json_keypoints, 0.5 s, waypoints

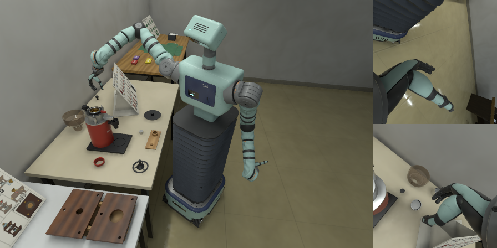R 312 -602 1021, -9 24 -97, 34 -91 -25, 44, tips 12 11 104, 18 68 105, 3 68 105. L -131 396 652, -89 45 7, 30 49 82, 81, tips 13 10 103, 18 -89 104, 3 -90 105. Base. Camera 894 465 1633, -65 -44 -62, -59 81 5
{"right": {"points": [322.8, -630.3, 1136.8, 301.3, -572.5, 1028.9, 322.9, -631.0, 1012.5], "thumb": [12.4, 10.7, 104.2], "index": [17.8, 67.7, 105.1], "middle": [3.3, 67.7, 104.9]}, "left": {"points": [-23.4, 342.8, 644.3, -115.2, 421.0, 693.2, -145.9, 371.5, 611.1], "thumb": [12.7, 10.3, 103.3], "index": [17.8, -89.0, 104.3], "middle": [3.5, -89.5, 105.2]}, "base": [0.0, 0.0, 0.000]}

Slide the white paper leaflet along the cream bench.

{"right": {"points": [215.5, -710.2, 1106.4, 148.3, -654.4, 1018.0, 191.1, -690.3, 986.3], "thumb": [12.6, 10.7, 104.3], "index": [17.8, 68.4, 104.8], "middle": [3.3, 68.4, 105.1]}, "left": {"points": [-23.8, 342.5, 644.7, -115.6, 420.6, 693.6, -146.3, 371.1, 611.5]}, "base": [-0.2, 0.0, 0.000]}
